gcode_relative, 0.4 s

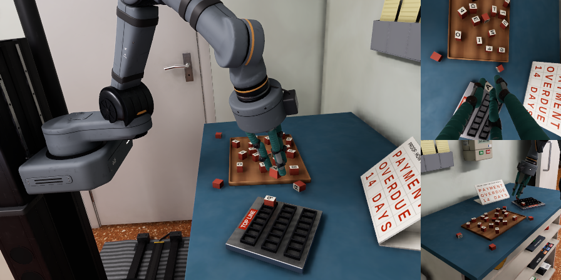R 566 -117 97, 26 27 -93, 68 63 38, 26. Base. Camera 457 -711 424, -6 92 -39, 100 2 -9

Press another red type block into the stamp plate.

G91 G1 X-27.0 Y-46.2 Z-16.0 A1.6 B-2.4 C15.4 S0.0
